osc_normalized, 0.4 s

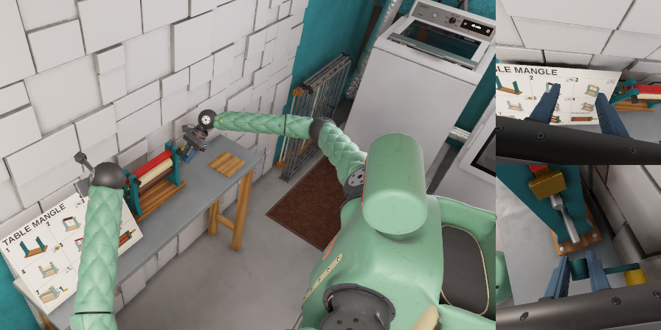R 819 -564 890, 27 52 -81, 88 -48 -1, 25. L 904 -37 1175, 63 -33 -70, -46 -89 0, 53. Base. Camera 270 654 2090, 16 -73 -67, -94 -31 11

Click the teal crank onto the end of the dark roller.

[0.055, 0.029, 0.035, -0.007, 0.000, 0.252, 0.99, 0.000, 0.000, 0.000, 0.000, 0.000, 0.000, 0.05, 0.000, 0.000, 0.000]
